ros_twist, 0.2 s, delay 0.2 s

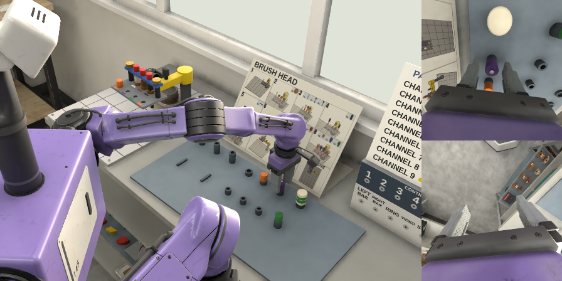R 380 -189 333, 0 0 -100, 0 100 0, 94. L 579 439 50, 0 1 -100, -71 -70 0, 45. Base. Camera 398 -591 1001, -3 79 -61, 100 3 0

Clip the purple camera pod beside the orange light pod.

right_twist: {linear: {x: 0.000, y: 0.000, z: 0.000}, angular: {x: 0.00, y: 0.00, z: 0.00}}
right_gripper: {position: 0.094}
left_twist: {linear: {x: 0.002, y: 0.000, z: -0.001}, angular: {x: 0.02, y: 0.00, z: 0.00}}
left_gripper: {position: 0.013}
cmd_vel: {linear: {x: 0.000, y: 0.000}, angular: {z: 0.00}}
